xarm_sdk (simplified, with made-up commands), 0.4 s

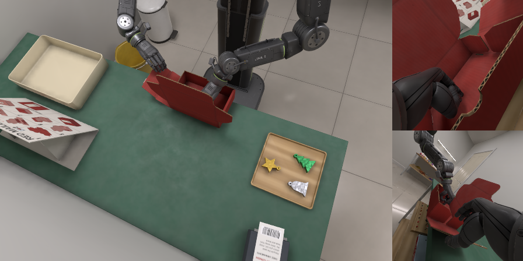R 330 -199 88, 20 44 -88, 36 80 48, 44, tips 13 11 104, 18 68 105, 3 68 105, -10 68 102, -23 70 92. L 389 23 13, 14 -6 -99, -91 38 -15, 0, tips 18 -37 68, 14 -42 105, 5 -36 62, -8 -34 55, -19 -32 50. Base. Camera 778 244 869, -29 -22 -93, -40 91 -9
right.set_servo_cartesian([329.7, -199.5, 88.5, 151.2, 0.3, 155.7])
right.set_gripper_position(464)
right.move_thumb(12.7, 11.1, 104.5)
right.move_index(17.6, 67.8, 105.4)
right.move_middle(3.4, 67.5, 105.3)
right.move_ring(-10.2, 68.5, 102.3)
right.move_little(-23.0, 70.1, 91.6)
left.set_servo_cartesian([388.8, 22.6, 13.2, -171.4, -0.1, -112.6])
left.set_gripper_position(0)
left.move_thumb(17.7, -37.2, 67.7)
left.move_index(14.2, -41.5, 105.0)
left.move_middle(4.8, -36.2, 62.1)
left.move_ring(-8.3, -33.6, 55.2)
left.move_little(-19.0, -32.5, 50.0)
base.move(0.0, 0.0, 0.0)

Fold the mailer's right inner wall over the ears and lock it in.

right.set_servo_cartesian([332.5, -141.8, 141.1, 150.8, 0.1, 155.8])
right.set_gripper_position(446)
right.move_thumb(12.7, 12.2, 104.4)
right.move_index(17.6, 67.3, 105.1)
right.move_middle(3.4, 67.4, 105.3)
right.move_ring(-10.3, 68.3, 102.3)
left.set_servo_cartesian([389.6, 23.2, 6.6, -172.0, 0.1, -112.6])
left.move_thumb(18.2, -37.3, 68.6)
left.move_index(12.2, -54.6, 107.0)
left.move_ring(-8.3, -33.6, 55.1)
base.move(-0.1, -0.1, 0.0)
